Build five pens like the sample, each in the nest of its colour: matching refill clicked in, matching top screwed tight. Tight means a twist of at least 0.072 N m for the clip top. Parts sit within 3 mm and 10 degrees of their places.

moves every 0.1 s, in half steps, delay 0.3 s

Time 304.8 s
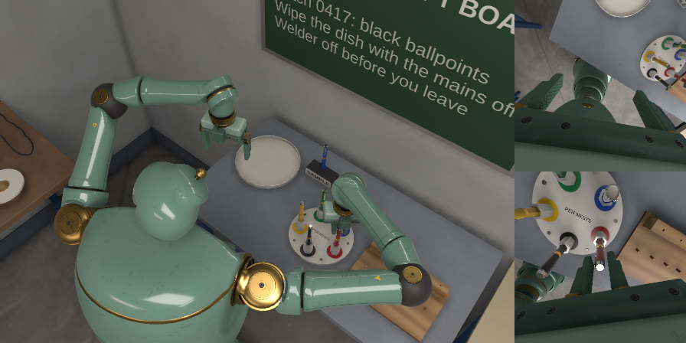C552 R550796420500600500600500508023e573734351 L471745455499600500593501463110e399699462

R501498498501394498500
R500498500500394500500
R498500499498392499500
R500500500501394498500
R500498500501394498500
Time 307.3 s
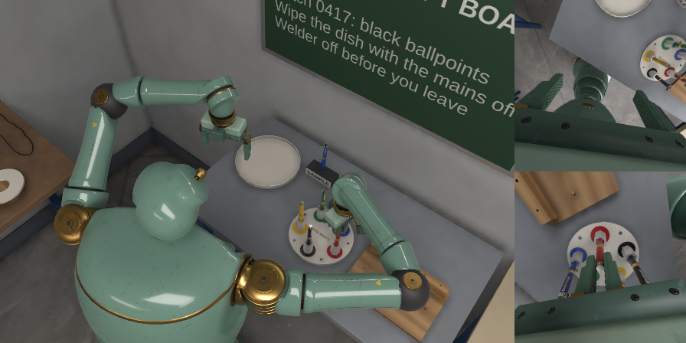C552 R550796420500600500421500439013e574739351 L471745455499600500593501463110e399699462

R500500500500600500500
R500500500498606499500
R500500500498606499500
R501500498501606498500
R499500497501606498500e500490500
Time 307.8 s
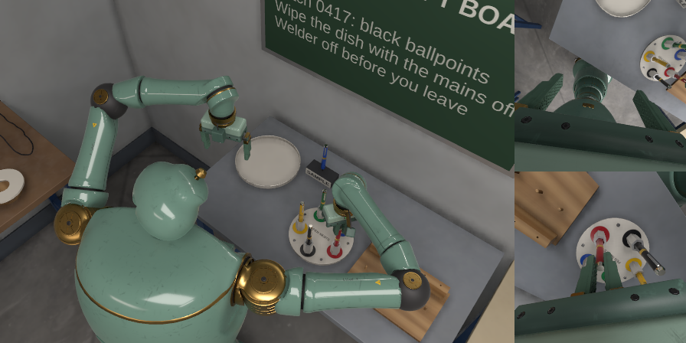C552 R550796420500600500401500485013e574739351 L471745455500600500593501463110e399699462

R501500498500606500500
R500500500499606502500
R500500500500606500500
R499500497498606499500
R499500497500606500500
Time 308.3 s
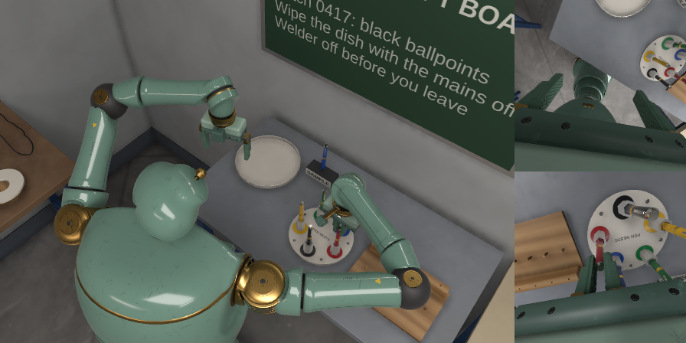C552 R550796420501600501432500573013e574738351 L471745455499600500593501463110e399699462

R501500498499604502500
R500500500499606502500e501486503
R498500499500608500500
R498500499500606500500
R498500499499604502500
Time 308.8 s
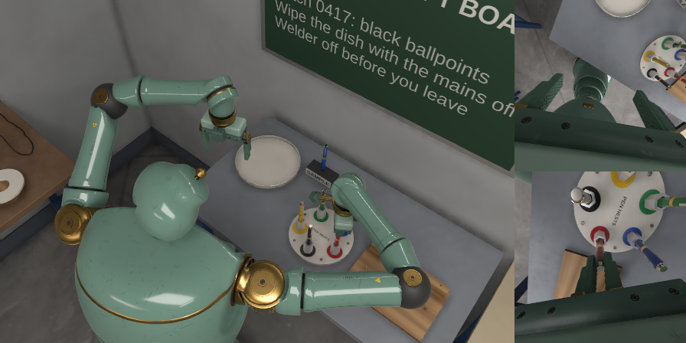C552 R551796420500600500522500598013e574737351 L471745455499600500593501463110e399699462

R500500500499606502500
R498500499500606500500
R498500499500606500500
R500500500502606501500
R501500498502604501500
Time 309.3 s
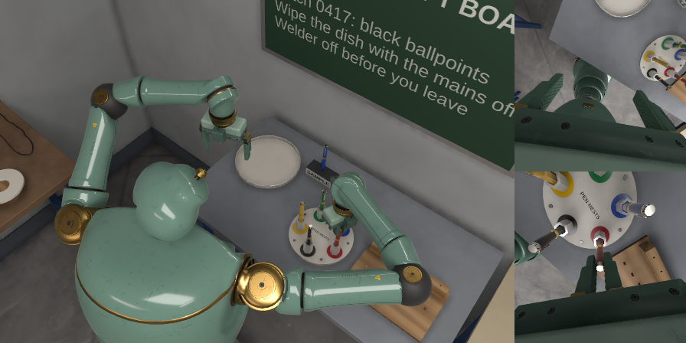C552 R551796420500600499593500536013e573735352 L471745455499600500593501463110e399699462

R500500500502592501500e501490498
R500500500500580500500
R500500500500560500500
R498500499502542501500
R498500499502522501500
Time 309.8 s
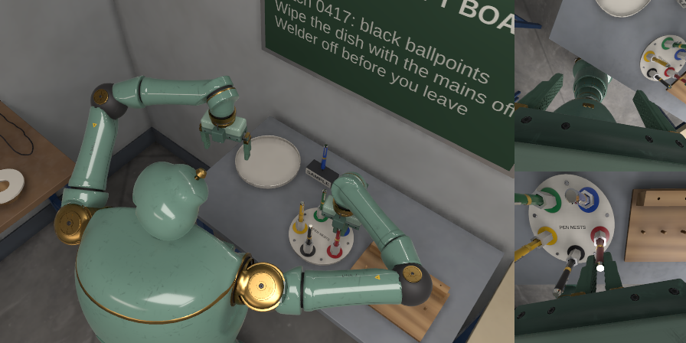C552 R550796420500600500585500447013e573733352 L471745455499600500593501463110e399699462

hold
R498500499501502498500
hold
hold
R500500500502500501517
